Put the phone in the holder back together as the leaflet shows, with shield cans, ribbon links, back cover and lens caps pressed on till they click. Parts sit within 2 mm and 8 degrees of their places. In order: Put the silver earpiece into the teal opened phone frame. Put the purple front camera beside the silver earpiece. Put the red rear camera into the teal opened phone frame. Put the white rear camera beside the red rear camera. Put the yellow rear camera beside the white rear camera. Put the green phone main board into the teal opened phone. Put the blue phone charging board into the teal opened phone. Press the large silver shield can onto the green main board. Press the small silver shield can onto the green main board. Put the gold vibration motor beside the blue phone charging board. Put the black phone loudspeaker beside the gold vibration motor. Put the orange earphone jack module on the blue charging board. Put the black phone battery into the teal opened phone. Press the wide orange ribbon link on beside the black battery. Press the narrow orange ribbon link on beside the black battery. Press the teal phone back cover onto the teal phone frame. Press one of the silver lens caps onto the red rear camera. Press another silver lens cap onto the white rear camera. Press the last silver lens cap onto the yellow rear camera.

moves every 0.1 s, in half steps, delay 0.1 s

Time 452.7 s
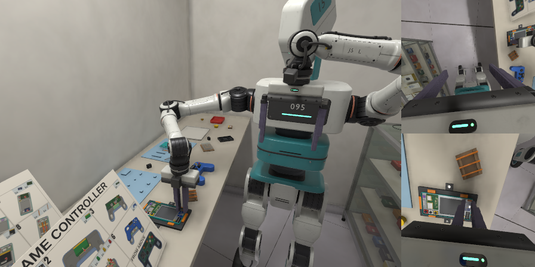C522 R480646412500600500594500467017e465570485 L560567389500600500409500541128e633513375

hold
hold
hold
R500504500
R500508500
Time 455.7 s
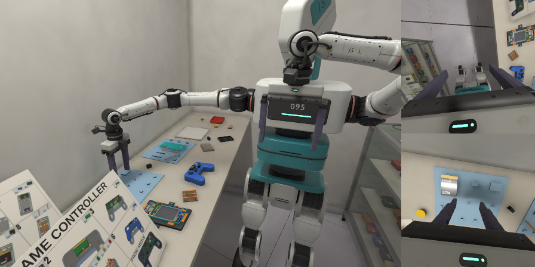C522 R409634458500600500532500595070e467561506 L560567389500600500409500541128e633513375

R496500503502498501500
hold
hold
hold
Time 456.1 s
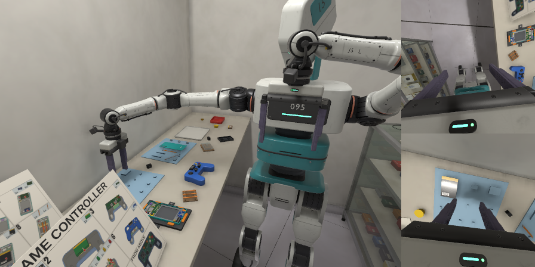C522 R408634459500600500528500596070e467561505 L560567389500600500409500541128e633513375

hold
B509500500
B525500499
B539500499
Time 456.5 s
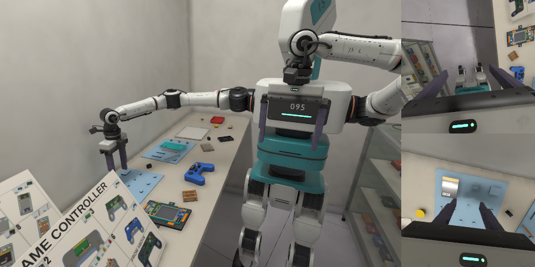C522 R407633458500600500528500596070e466561504 L559567388500600499409500541128e632513374

B545500499
B542500499
B530500499
B513500499
